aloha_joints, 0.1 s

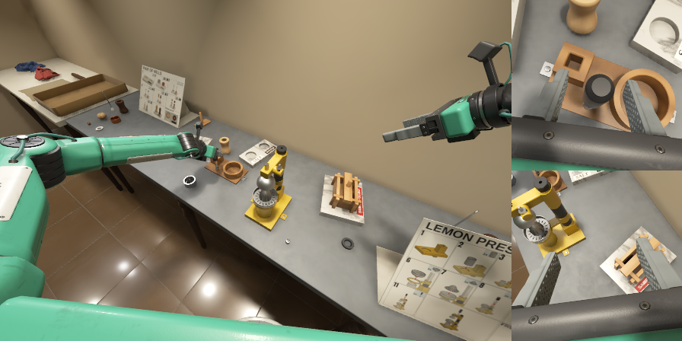R joints 83 76 -59 124 -85 66 9, 537 -289 448, 54 46 -71, 65 -76 1, 79. L joints 83 42 -109 81 -126 28 48, 791 258 119, 66 -20 -72, -29 -96 1, 57. Torso joints 727. Base. Camera 136 7 700, 69 6 -72, 9 -100 0
[1.451, 0.730, -1.904, 1.406, -2.194, 0.497, 0.845, 0.52, 1.447, 1.334, -1.035, 2.173, -1.487, 1.148, 0.162, 0.72, 0.727, 0.000, 0.000, 0.000]

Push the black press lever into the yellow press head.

[1.423, 0.705, -1.905, 1.362, -2.208, 0.471, 0.851, 0.52, 1.444, 1.335, -1.036, 2.174, -1.488, 1.145, 0.162, 0.72, 0.729, 0.000, 0.000, 0.000]
